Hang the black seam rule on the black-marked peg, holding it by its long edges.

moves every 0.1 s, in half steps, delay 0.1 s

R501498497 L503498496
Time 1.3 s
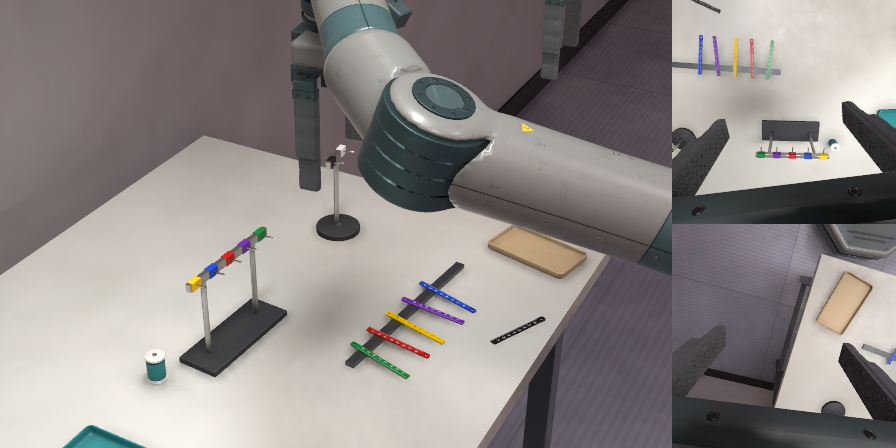C532 R584676655500600500461500408128e664622680 L496664550500600500461500408128e518615470

L519508501500496500500
L544526510500490500492
L580548522500482500500
L611570533500474500486
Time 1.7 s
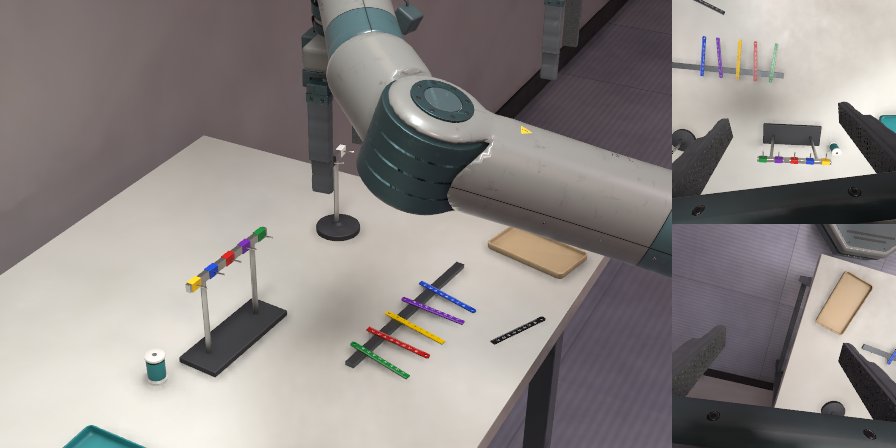C532 R584676655500600500461500408128e664622680 L501666552500600500464500407120e518616470

L630584538500468500500
L637594539502464499481e494526535
L636598540502460499500e495526541
L634604537502458499477e496528552
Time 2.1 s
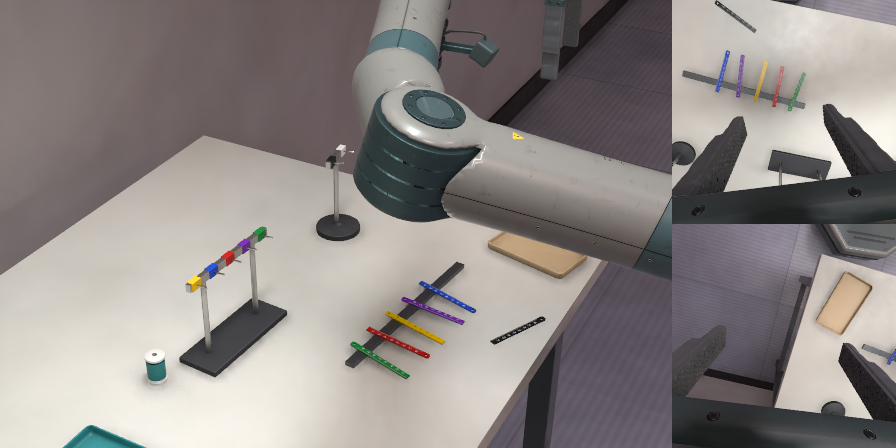C532 R584676655500600500461500408128e664622680 L523682559499600499483499401087e517620473

L629610537501454497500
L624614535501452497483
L614624534501448497500
L605632529502442499500
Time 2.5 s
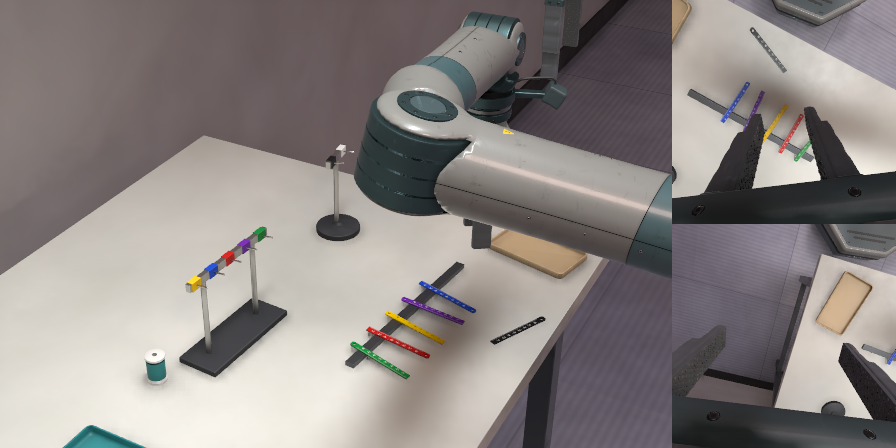C532 R584676655500600500461500408128e664622680 L545702565499600499512499401046e517625484

L585630522502442499500
L563618516502444499500
L539596508502454499500
L520574503502464499497e502548520
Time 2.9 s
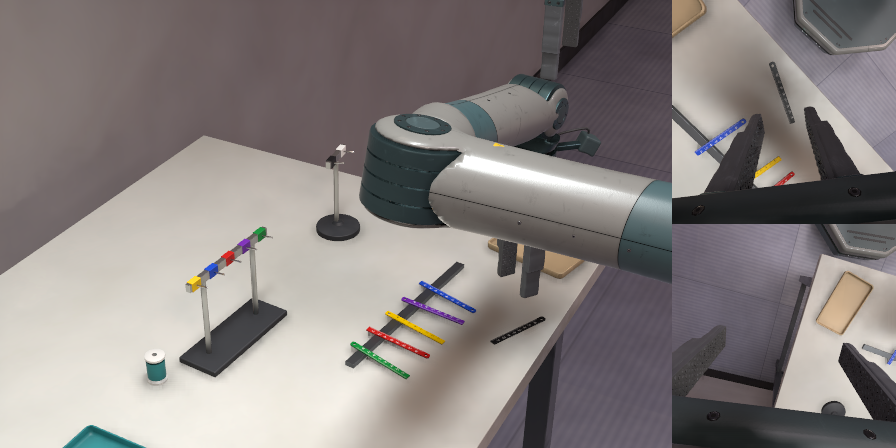C532 R584676655500600500461500408128e664622680 L560724569500600499546499411046e518637497

L509548500503476501500
hold
hold
hold
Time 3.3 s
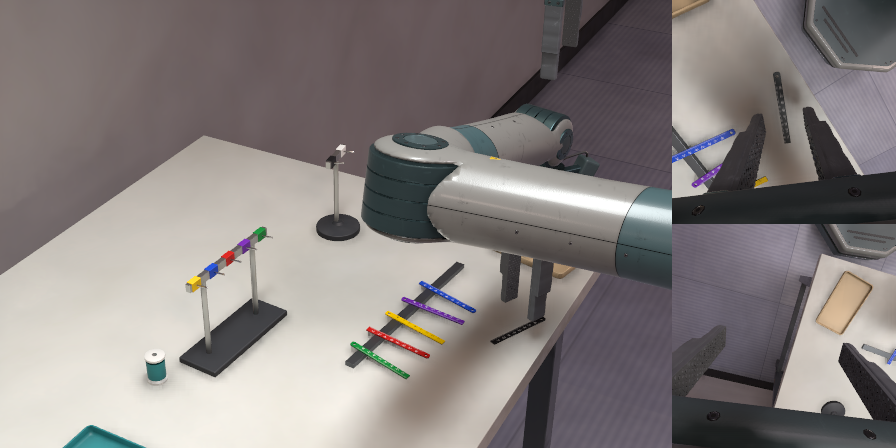C532 R584676655500600500461500408128e664621680 L561733570500600500557500418043e518644500

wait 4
L500498496
L500496496
hold
hold
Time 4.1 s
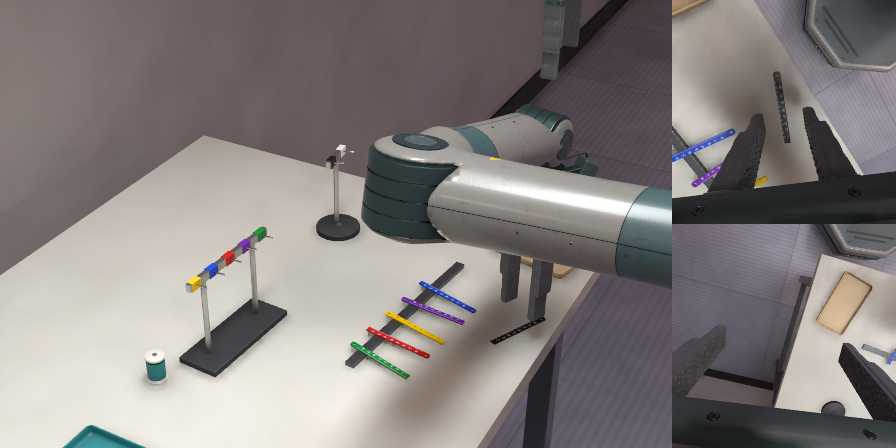C532 R584676655500600500461500408128e664621680 L561733569499600500557500418043e518644500

hold
L502512499499500498489
L500524500499500498482
L500538500
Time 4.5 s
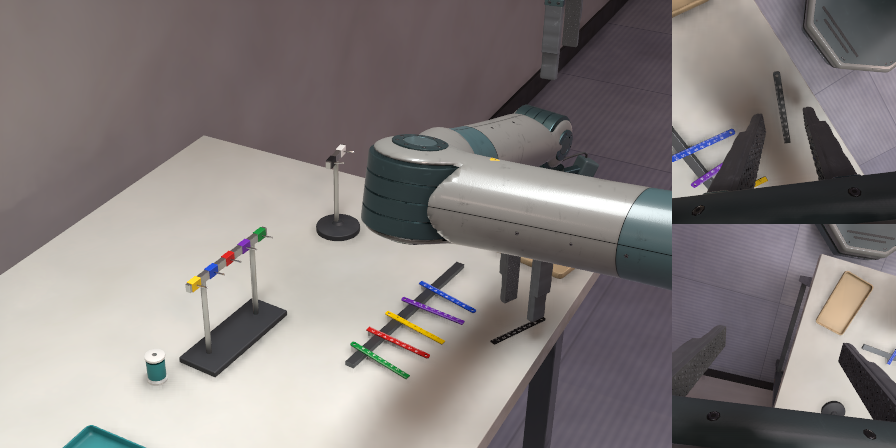C532 R584676655500600500461500408128e664621680 L561734569500600500557500418043e518644500

L500542500502500499478
L502540499
L502532499501500502496
L501520497
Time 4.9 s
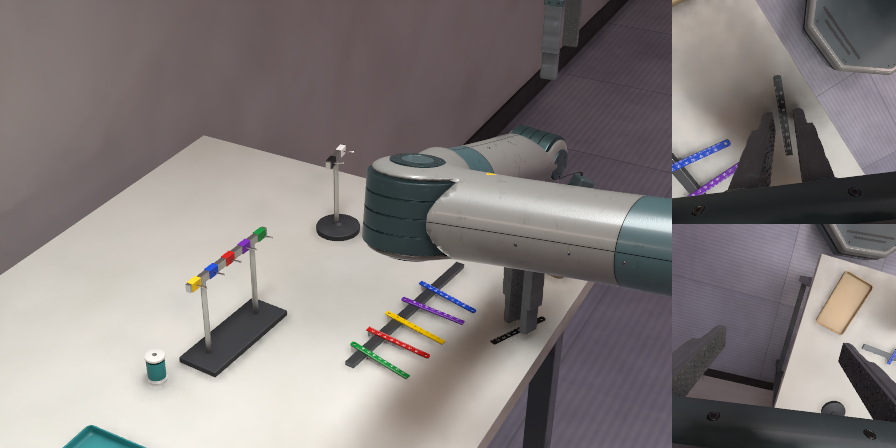C532 R584676655500600500461500408128e664621680 L561741570501600500557499418017e518650500

L501512497
hold
L501502497500500500497
hold
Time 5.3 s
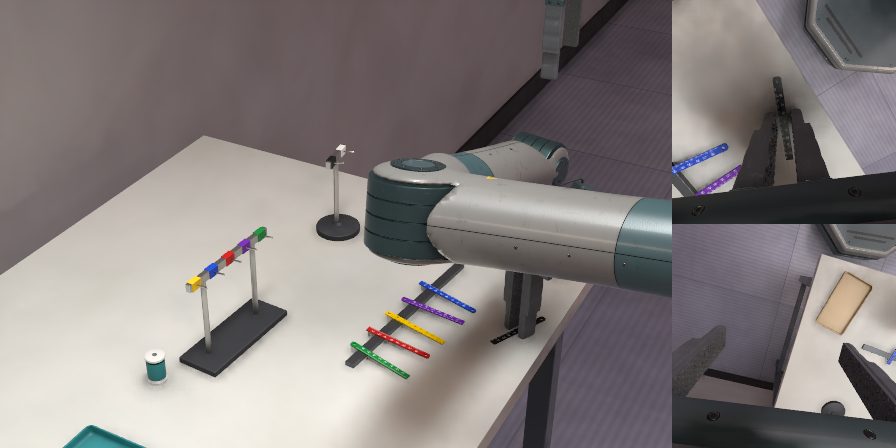C532 R584676655500600500461500408128e664621680 L561743570500600500557500418014e518651501

R501498497 L501502497500500500486
hold
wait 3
L501496497
L501488497
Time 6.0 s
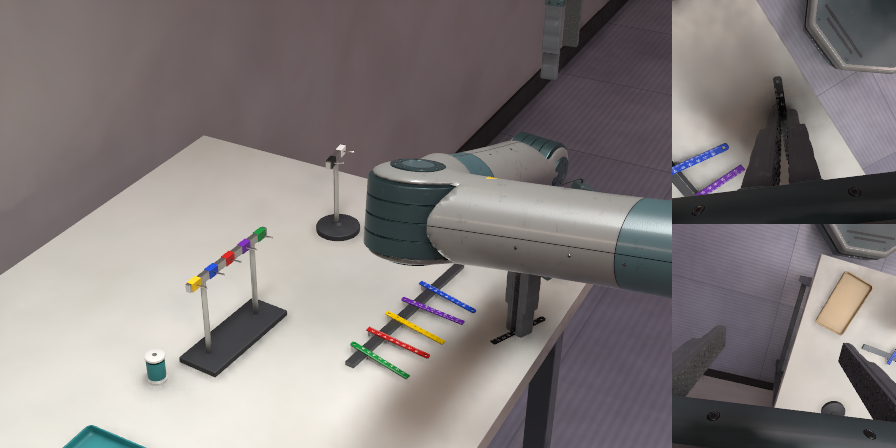C532 R584676655500600500461500408128e664621680 L561743570500600500557500418008e518652501

L501472497
L503460496
Re496502500 L503458496e498470496
L501466497e500472500
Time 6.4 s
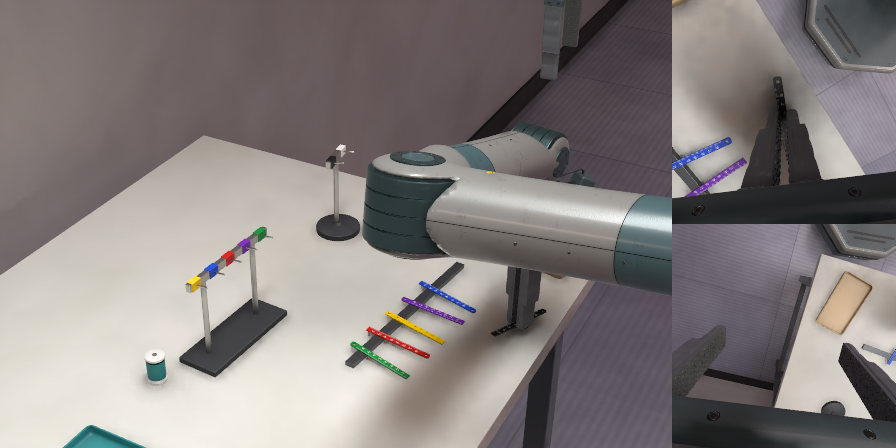C532 R584676655500600500461500408128e664621680 L561738570500600500557500418008e518649500

L502478499e501482502
hold
hold
L501496497
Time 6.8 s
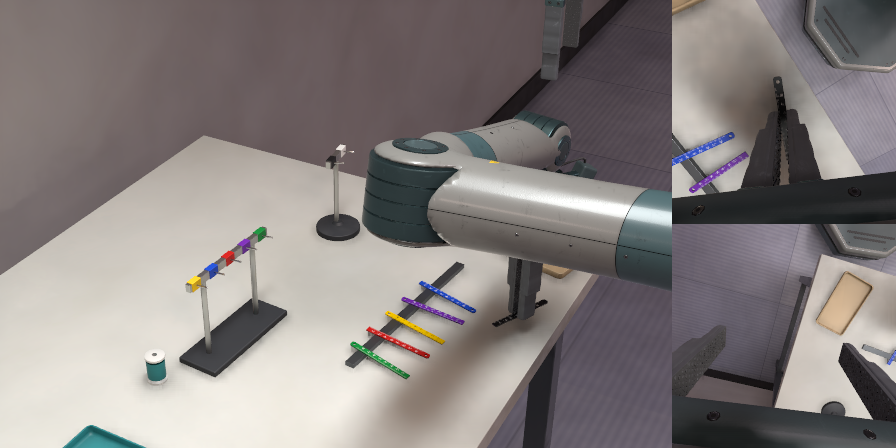C532 R584677655500600500461500408128e664622680 L561735570500600500557500418008e518645500

hold
L501498497500502500500
L496496502502514504500
L490492507503530510500
L484488513505550518500
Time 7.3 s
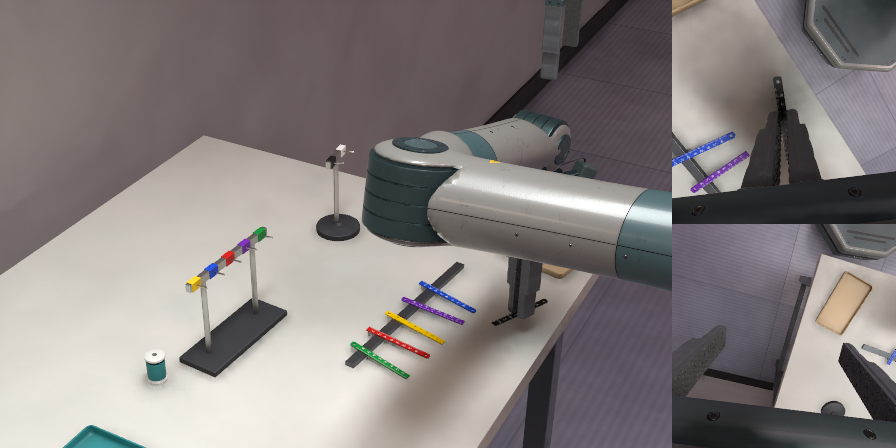C532 R584676655500600500461500408128e664622680 L561735570500600500555500417008e518645500

L478486519503564523500
L475486525502572529500
L471486530500574530500e515464533
L470486532497574531500
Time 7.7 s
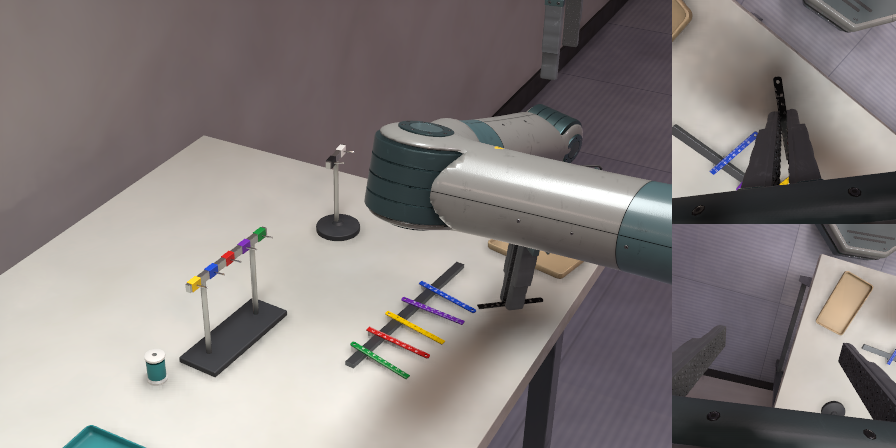C532 R584676655500600500461500408128e664622680 L557733574488599505522507403008e520641504

L466484534494574531500
L465486537490574533500
L464486538489572534500e525462541
L463488541485570535500
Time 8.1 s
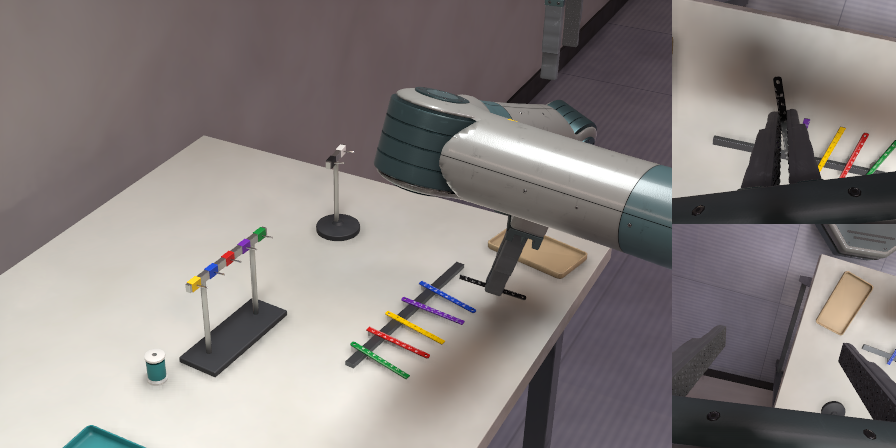C532 R584676655500600500461500408128e664622680 L551731580473596511475504403008e523634509

L462486543483570536500
L460488544480568538500
L459486545478566539500
L457488546475564541500e538468552
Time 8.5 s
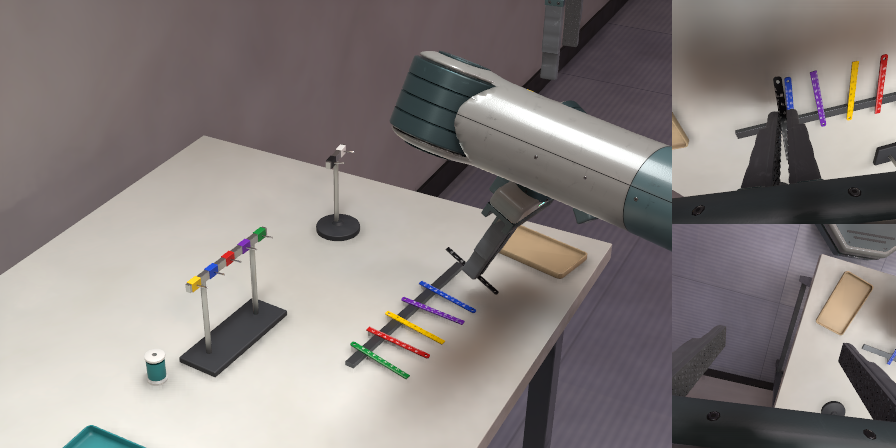C532 R584676655500600500461500408128e664622680 L544729588458589517437485424008e528628517

L458486548472564540500e543466554
L458488548470562541500e536486549
L458488548468560542500e523510538
L457490546465558544500e508538527
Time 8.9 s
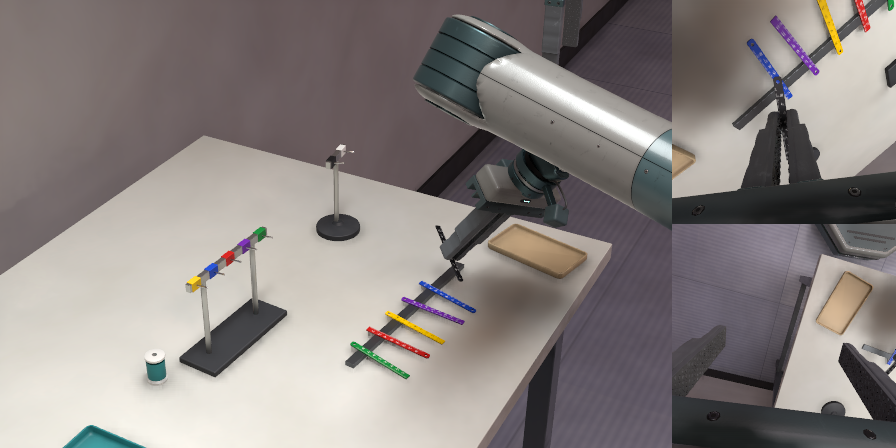C532 R584676655500600500461500408128e664622680 L537727598444580523420456458008e535623526

L457490546463556545500e500556521
L457490546461554546500e498564517
L457490546460552547500e497570515
L459490545458550548500e500570516
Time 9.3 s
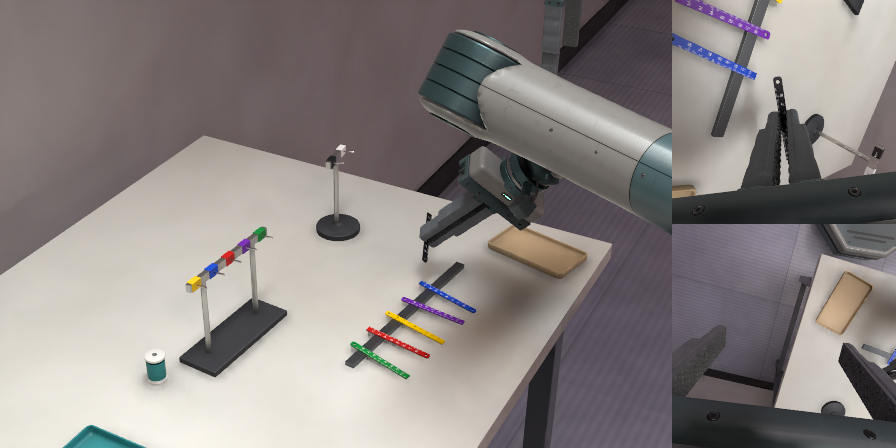C532 R584676655500600500461500408128e664622680 L529726606433569527428430499008e536630530

L460490544456546549500e500566513
L462490543454544550500e503568514
L461490542452542549500e505564513
L462492539450538550500e509562516
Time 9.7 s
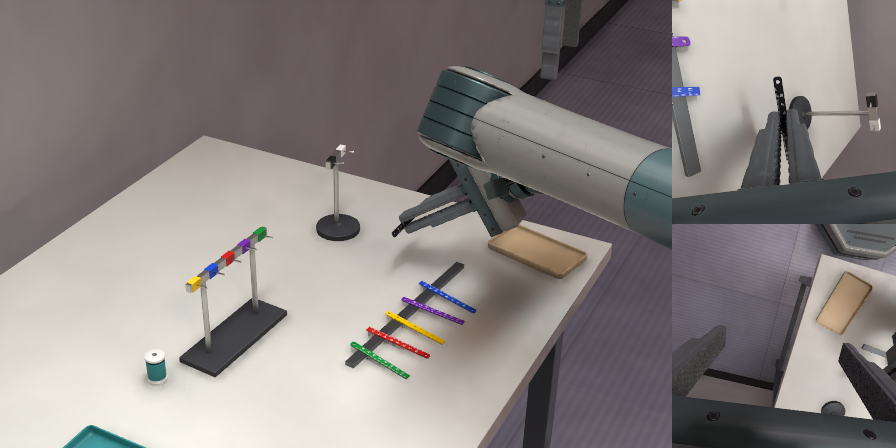C532 R584676655500600500461500408128e664622680 L522724615423555532457418537008e536642532

Re497502499 L463492536448536551500e510562515
L465492533446534552500e512560514
L467490532445530553500e513562511
L470492528445528553500e511562508
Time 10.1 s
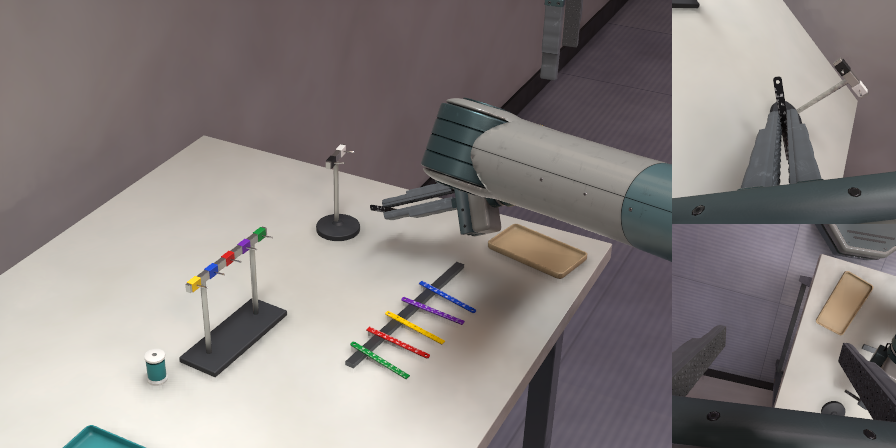C532 R584676655500600500461500408128e664621680 L515723623415540535494427569008e537652535

L470494525445524553500e514564508
L473492522443520554500e515560506
L476492518445518553500e515558506
L482494512449514548500e512554500
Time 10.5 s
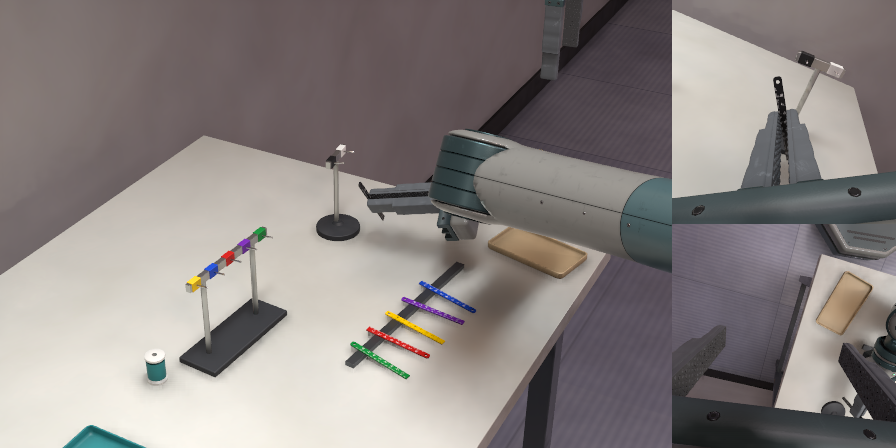C532 R584676655500600500461500408128e664621680 L509722628410524537525458587008e540662536

L484494509456510540500e510552497
L489494506466506530500e508546493
L492496502477504521500e505538493
L497496499487502514500e504526495
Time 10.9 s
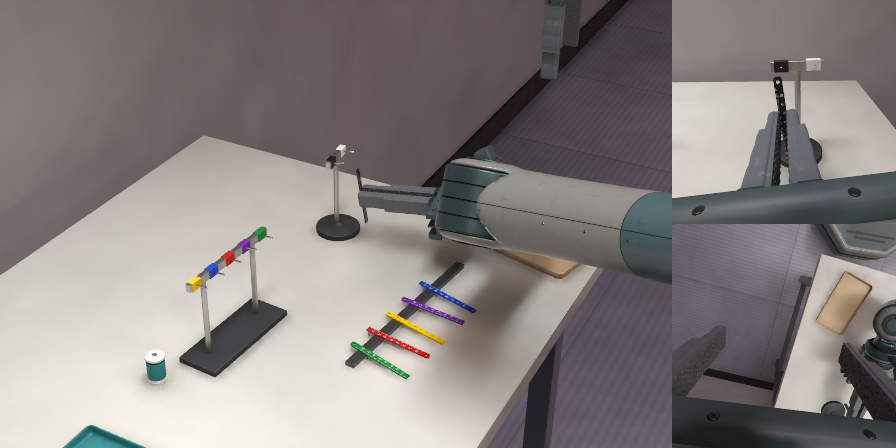C532 R584676655500600500461500408128e664621680 L506722630408511538538493592008e541671536

hold
hold
hold
L495492498
L488486500502500499500e496504493
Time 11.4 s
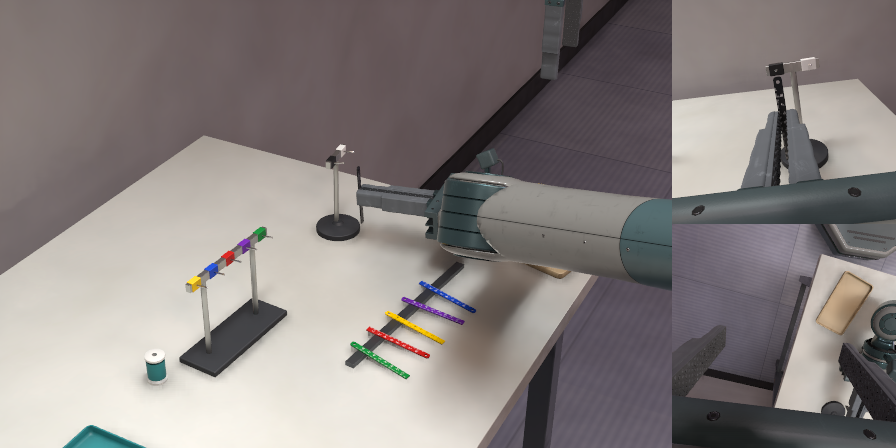C532 R584676655500600500461500408128e664621680 L505721631408507539539501592008e541674535

L483484502e495508491
L483488502e496514489
L488492502e500510496
L491496500e501508497
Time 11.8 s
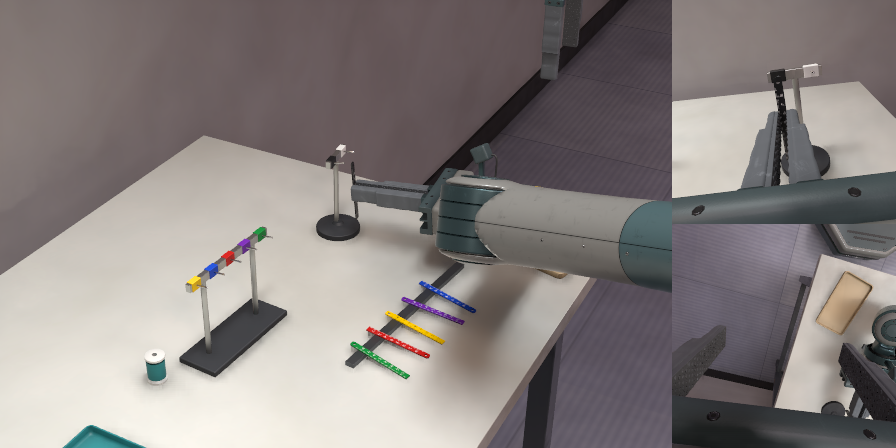C532 R584676655500600500461500408128e664621680 L503720631408508539539500592008e540675534

L496498500
hold
hold
hold
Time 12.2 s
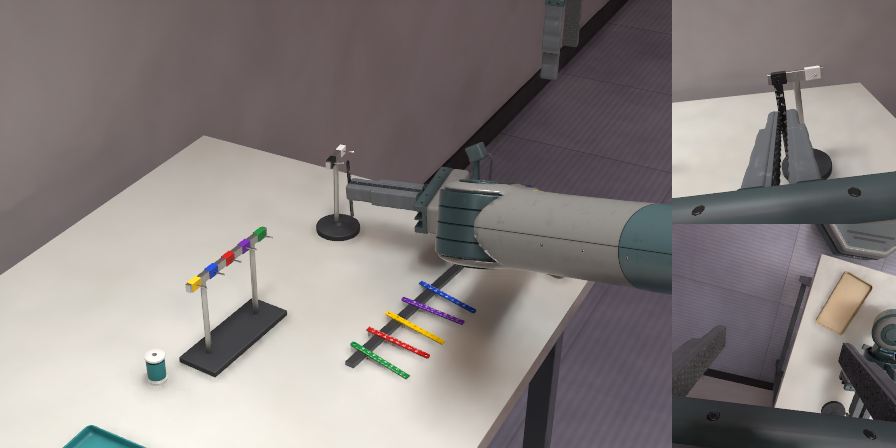C532 R584676655500600500461500408128e664621680 L501719632408507539539500592008e540676533

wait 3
L499496498
L497498499
L494498501
L494498501
L493498499
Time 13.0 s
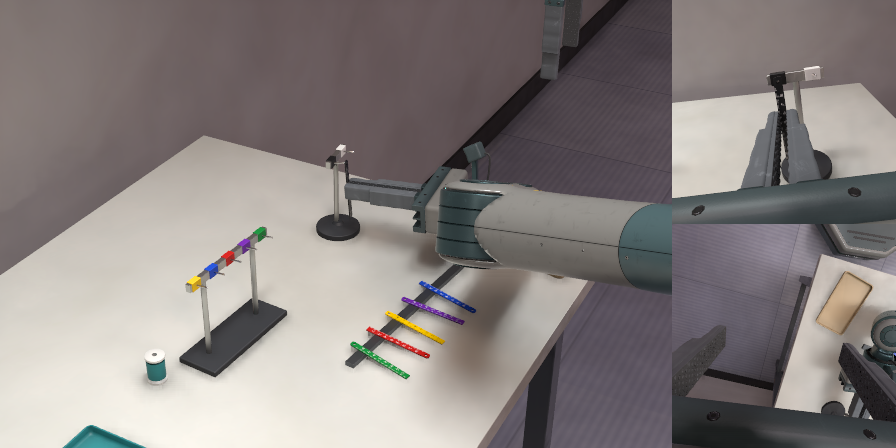C532 R584676655500600500461500408128e664621680 L500720633408507539539500592008e540676533

L493498499
L491500500
L491500500
L492498502
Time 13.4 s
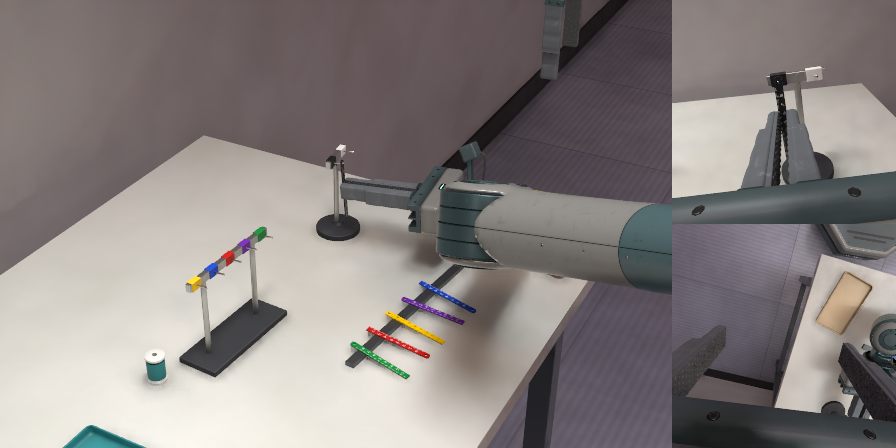C532 R584676655500600500461500408128e664621680 L499720633408507539539500592008e541676533

L494498501
hold
hold
hold
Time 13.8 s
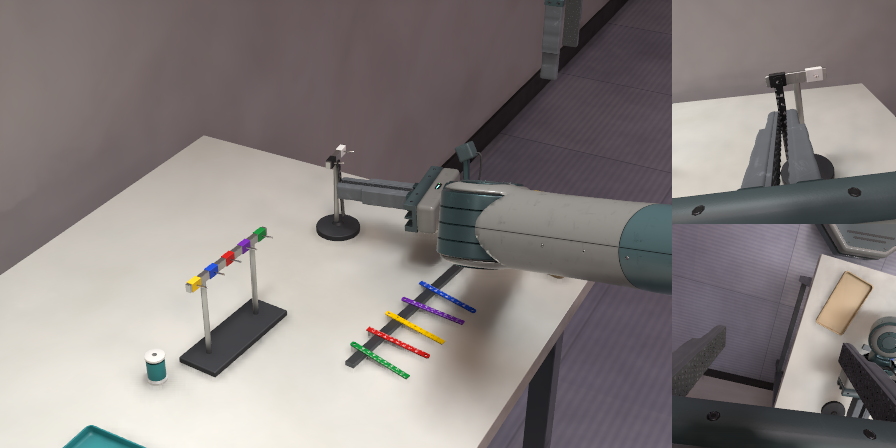C532 R584676655500600500461500408128e664621680 L498720634408507539539500592008e541676534

hold
hold
L500496496500500500518
hold
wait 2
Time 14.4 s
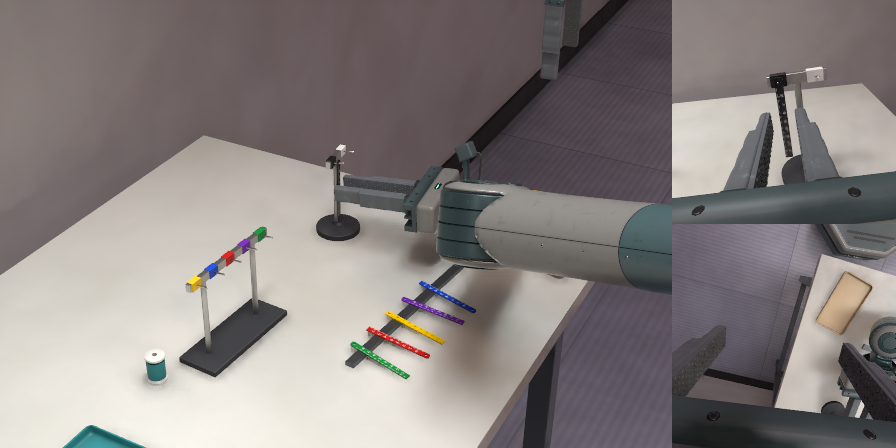C532 R584676655500600500461500408128e664621680 L498720634408508539539500592026e541676534

L509498495
L519496492
L535492485498500496512
L553482476498500492500
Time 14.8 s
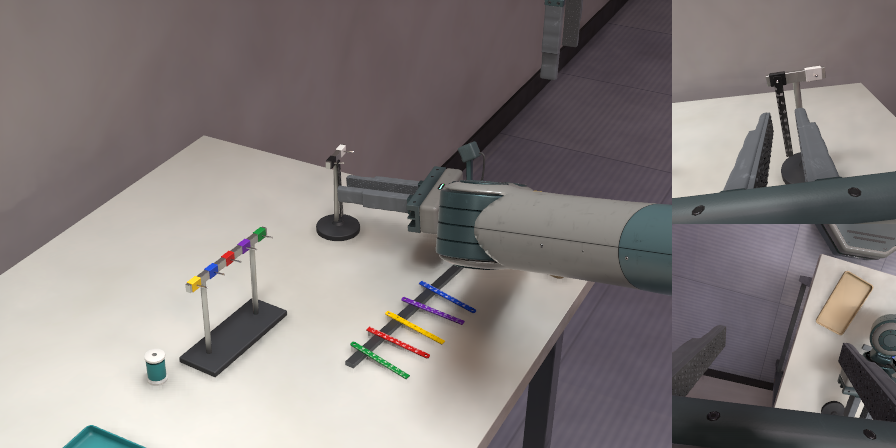C532 R584676655500600500461500408128e664621680 L499720633408508539539500592026e541676533

L567472473496500489536
L569464472493500483500
L559462475492500481504
L544464481494500481500
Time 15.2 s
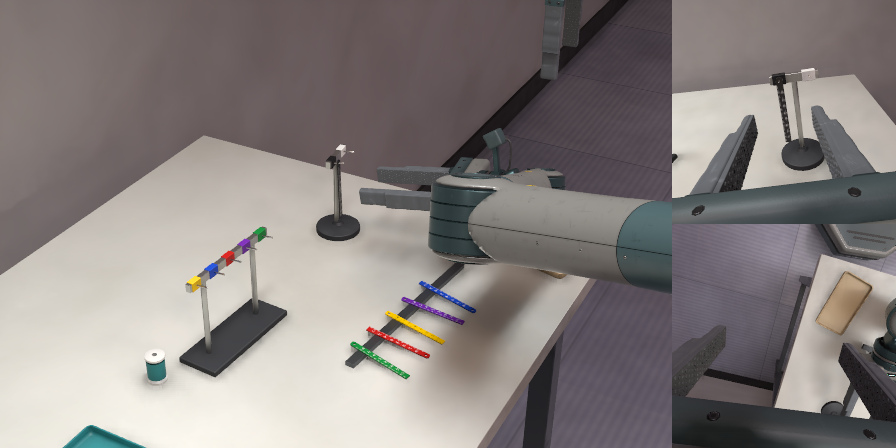C532 R584676655500600500461500408128e664621680 L510715628409517539539500592067e538672531

L531474486494500485500
hold
hold
hold
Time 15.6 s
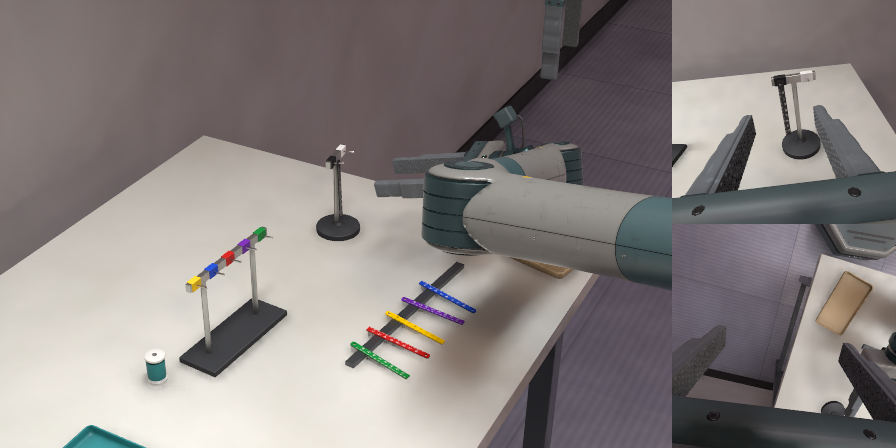C532 R584676655500600500461500408128e664621680 L515711626411525538540500592066e536668530

hold
hold
hold
hold
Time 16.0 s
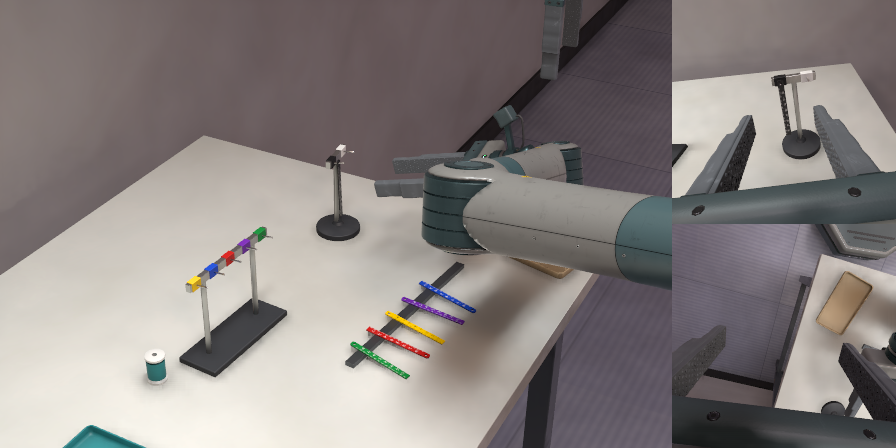C532 R584676655500600500461500408128e664621680 L515711626411525538539500592066e536668530

hold
hold
hold
hold
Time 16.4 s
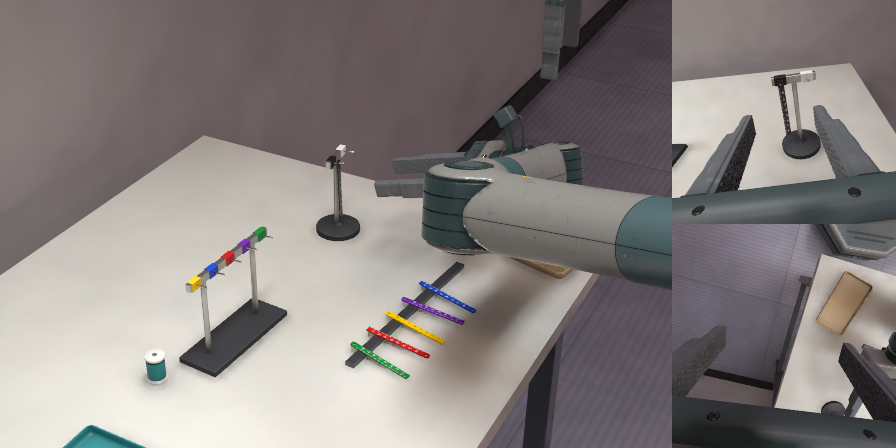C532 R584676655500600500461500408128e664621680 L515711626411525538539500592066e536668530

done
